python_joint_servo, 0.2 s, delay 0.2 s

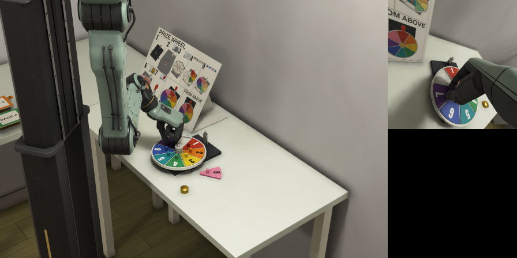R joints -105 -2 94 -37 -92 91, 100 398 59, 0 0 -100, 97 23 0, 2, tips 19 41 149, 22 70 151, 8 54 76, -13 51 67. Torso joints 811. Base. Camera 735 -1331 1367, -25 79 -56, 95 30 0
arm.servo_j([-1.836, -0.039, 1.636, -0.646, -1.612, 1.581])
arm.gripper.move(0.002)
arm.move_thumb(0.019, 0.041, 0.149)
arm.move_index(0.022, 0.070, 0.151)
arm.move_middle(0.008, 0.054, 0.076)
arm.move_ring(-0.013, 0.051, 0.067)
torso.move(0.811)
base.move(0.000, 0.000, 0.000)

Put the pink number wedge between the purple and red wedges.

arm.servo_j([-1.790, -0.094, 1.820, -0.644, -1.641, 1.406])
arm.gripper.move(0.010)
arm.move_thumb(0.019, 0.035, 0.148)
arm.move_index(0.021, 0.077, 0.150)
arm.move_middle(0.008, 0.050, 0.084)
arm.move_ring(-0.013, 0.050, 0.075)
